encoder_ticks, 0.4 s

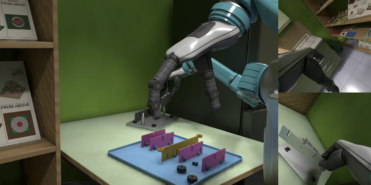R joints -50 39 106 84 76 -72 -17, 89 -790 144, 6 -16 -99, 65 -74 16, 0, tips 15 39 124, 22 52 126, 4 54 125. L joints 115 8 -60 94 61 -115 72, 542 6 294, 0 0 -100, -100 0 0, 96, tips 15 12 123, 21 -106 124, 4 -106 125. Torso joints 148. Base. Camera 809 391 400, -42 -89 -18, -91 42 3
1482,2487,3255,3006,2912,1226,1851,0,15,39,124,22,52,126,4,54,125,3362,2139,1369,3120,2745,738,2867,96,15,12,123,21,-106,124,4,-106,125,148,0,0,2048

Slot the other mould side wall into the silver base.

1534,2488,3205,2986,2793,1264,1940,0,16,54,118,20,41,121,4,51,123,3360,2138,1373,3120,2742,735,2866,96,15,12,123,21,-106,124,4,-106,125,147,0,0,2048
